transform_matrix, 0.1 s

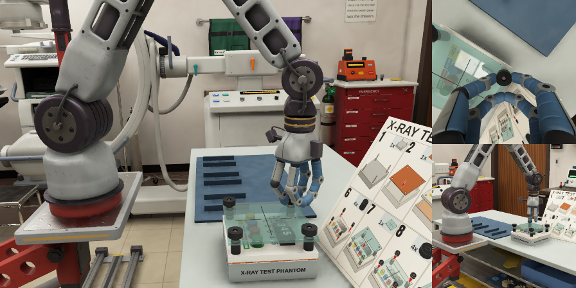R 744 -110 98, 1 1 -100, 84 54 1, 20, tips 18 -17 146, 18 18 146, -18 6 141, -18 -4 141. Base. Camera 540 -774 405, 5 96 -26, 100 -6 -3
matrix: -0.540 0.842 0.005 0.744 0.842 0.540 0.005 -0.110 0.001 0.007 -1.000 0.098; gripper: 0.020; thumb: 0.018 -0.017 0.146; index: 0.018 0.018 0.146; middle: -0.018 0.006 0.141; ring: -0.018 -0.004 0.141
base: 0.000 0.000 0.000

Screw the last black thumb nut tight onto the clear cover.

matrix: -0.082 0.997 0.006 0.736 0.997 0.082 0.005 -0.112 0.004 0.006 -1.000 0.099; gripper: 0.005; thumb: 0.018 0.009 0.133; index: 0.018 -0.018 0.127; middle: -0.018 -0.016 0.129; ring: -0.018 0.017 0.129
